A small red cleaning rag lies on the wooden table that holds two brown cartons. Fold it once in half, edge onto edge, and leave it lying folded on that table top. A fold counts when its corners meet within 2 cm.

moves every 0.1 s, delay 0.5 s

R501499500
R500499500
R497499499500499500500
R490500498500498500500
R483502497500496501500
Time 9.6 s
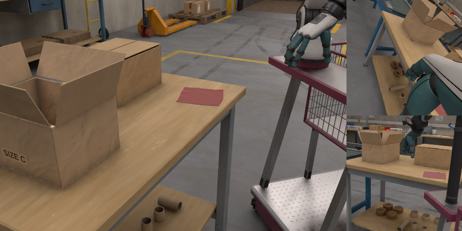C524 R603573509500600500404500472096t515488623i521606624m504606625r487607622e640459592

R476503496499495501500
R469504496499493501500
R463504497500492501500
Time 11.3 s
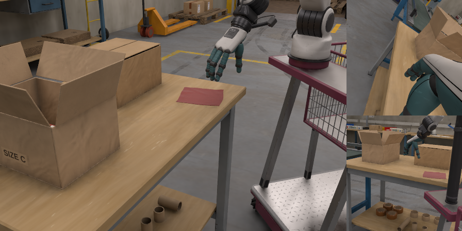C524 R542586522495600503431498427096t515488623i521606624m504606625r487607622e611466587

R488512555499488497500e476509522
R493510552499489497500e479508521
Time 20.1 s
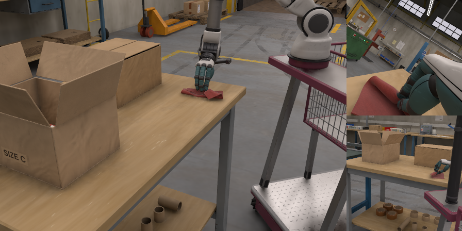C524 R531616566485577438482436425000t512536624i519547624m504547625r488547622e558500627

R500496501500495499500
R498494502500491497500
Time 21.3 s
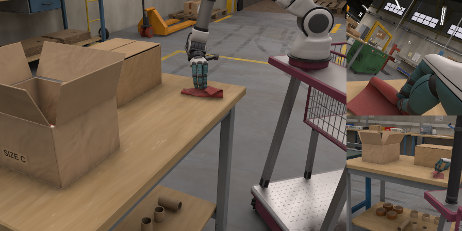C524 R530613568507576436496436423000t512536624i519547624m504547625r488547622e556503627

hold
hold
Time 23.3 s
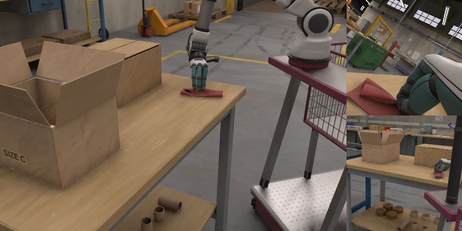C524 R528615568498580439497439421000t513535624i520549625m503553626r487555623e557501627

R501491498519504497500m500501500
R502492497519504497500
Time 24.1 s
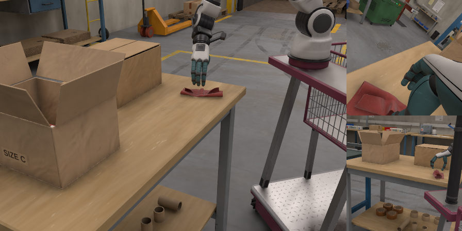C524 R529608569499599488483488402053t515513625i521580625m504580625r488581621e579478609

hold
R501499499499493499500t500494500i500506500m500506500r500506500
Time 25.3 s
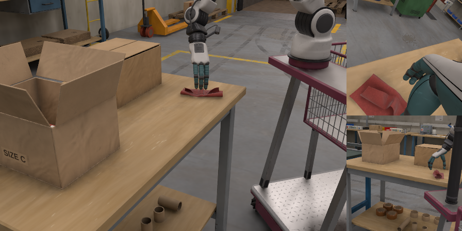C524 R528608568501600507508507401083t515498625i521596625m504596626r488596622e580479600

R501500499499482499500
R500499498499482499500
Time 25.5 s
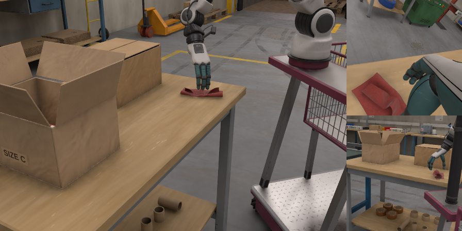C524 R528608568501600506522506403083t515498625i521596625m504596625r488596621e578481600

R500499498499481499500
R501499498499481499500
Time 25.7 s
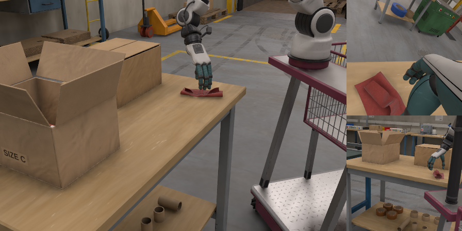C524 R528608568501600505535505406083t515498625i521596625m504596625r488596621e575483599

R501500498499481499500e491510498
R500500498499481499500
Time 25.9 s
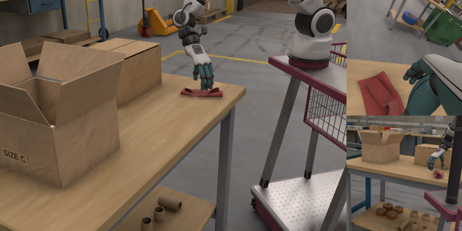C524 R528609567501600505548504412083t515498625i521596625m504596625r488596621e573485598

R500499498498481499500
R501500498498482499500
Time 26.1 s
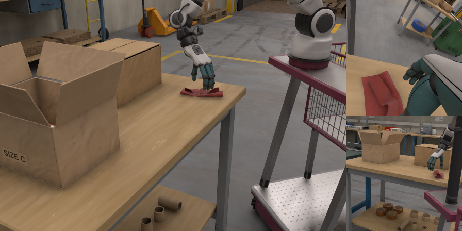C524 R528609567501600504559502419083t515498625i521596625m504596625r488596621e572487597

R500500499499482500500e498510481
R500500498499481500500e501510471
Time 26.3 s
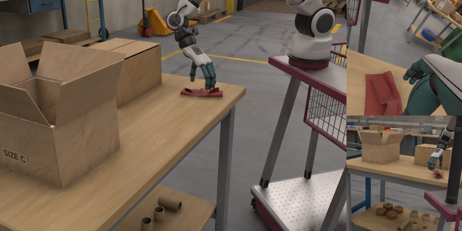C524 R528609567501600503570501429083t515498625i521596625m504596625r488596621e570489596

R501499497499481499500e502511470
R501499498499481499500e503511471
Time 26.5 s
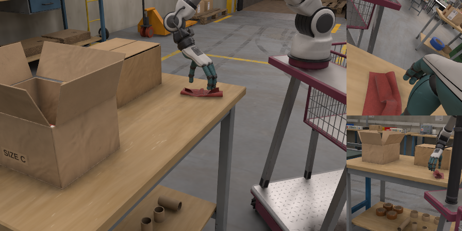C524 R528609567502600502580500439083t515498625i521596625m504596625r488596621e568491595

R500501498499482499500e504512471
R500506498500484499500e502514473
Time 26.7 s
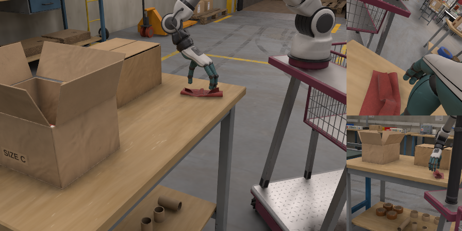C524 R528609566502600501587498451083t515498625i521596625m504596625r488596621e567493594

R501511499500488500500e500514477
R501514499500493500500e500514480
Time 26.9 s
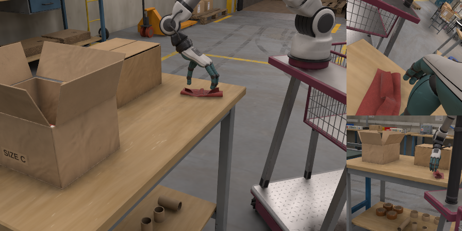C524 R528610566502600500593498463083t515498625i521596625m504596625r488596621e567495588

R501513500e499514483
R501508500e499509489
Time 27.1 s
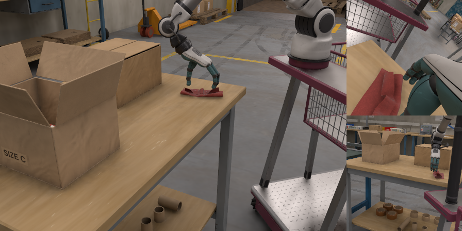C524 R528610565503600500597497477083t515498625i521596625m504596625r488596621e568497583

R501502500
hold
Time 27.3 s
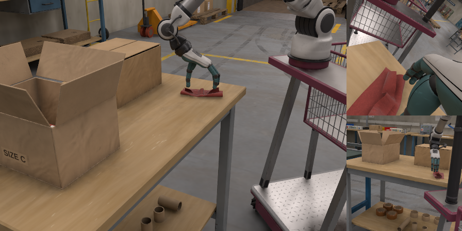C524 R527611565504600500599496489083t515498625i521596625m504596625r488596621e569499577

hold
R502499502t500505500i500494500m500494500r500494500
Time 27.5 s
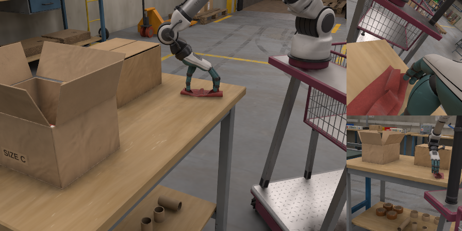C524 R527614565504600500600496495083t515498625i521596625m504596625r488596621e569502573

R503499505500501501500t500511500i500488500m500488500r500488500
R503499506t500511500i500488500m500488500r500488500
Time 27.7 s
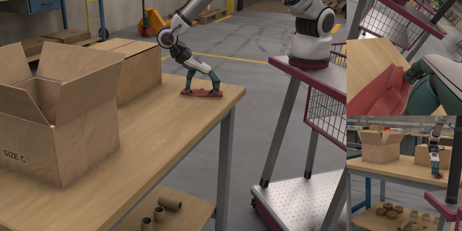C524 R528616565505600500600495495083t515498625i521596625m504596625r488596621e569504570

R502498505500500502500t500510500i500489500m500488500r500488500
R502498505500501502500t500509500i500495500m500495500r500495500
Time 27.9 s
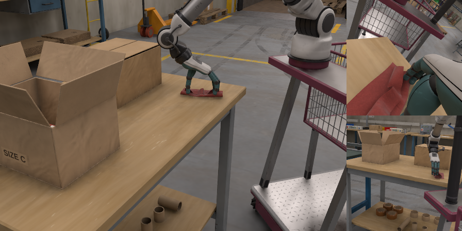C524 R527616565504600500600496495083t515498625i521596625m504596625r488596621e569504570

R503498505500501502500t500503500i500495500m500495500r500495500
R503498506500502502500t500503500
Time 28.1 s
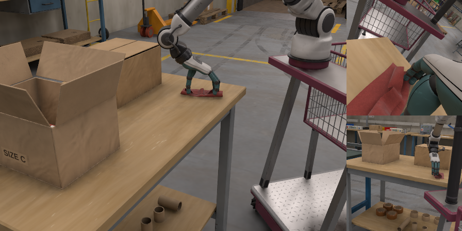C524 R528617566504600500600496495078t515500625i521593626m504593626r488593621e569504570

R502497506t500499500i500499500m500499500r500496500
R502496506500503501500t501513498i500493499m500496499r500495500
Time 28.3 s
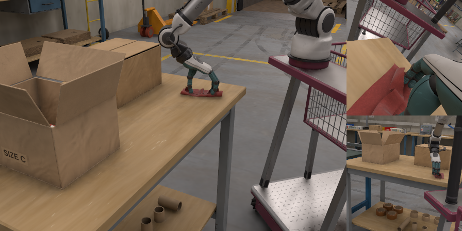C524 R528617567503600500600497494062t515508625i521584625m504585626r488584621e569503571

R503497507501504501500t502526495i500486498m500492498r500495500
R503498508501504500500t502527494i500484497m500490498r500495500
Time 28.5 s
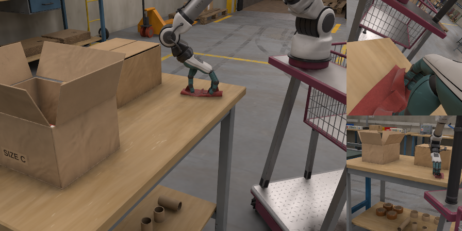C524 R528616568502600500600498493053t515513625i521581626m504581626r488580622e570502571

R502499509500503500500t501514497i500490498m500492499r500494500
R502500510500502499500t500501501i500496500m500494500r500492500
